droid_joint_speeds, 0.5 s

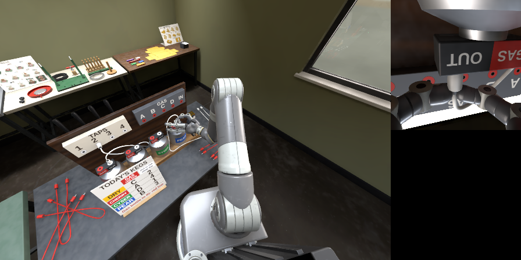R joints 9 54 1 119 -19 -108 -49, 671 142 1017, 69 72 6, -72 69 2, 3, tips 0 -16 157, 30 100 174, 0 10 159, -30 104 172. Torso joints 804. Base. Camera 15 142 1668, 62 -12 -77, -19 -98 0

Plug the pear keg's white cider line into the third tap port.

[0.01, -0.01, 0.00, 0.02, -0.01, -0.01, 0.00, 0.83, 0.000, -0.024, 0.005, 0.000, 0.027, -0.022, 0.000, 0.035, 0.007, 0.000, 0.024, -0.019, 0.000, 0.000, 0.000, 0.000]
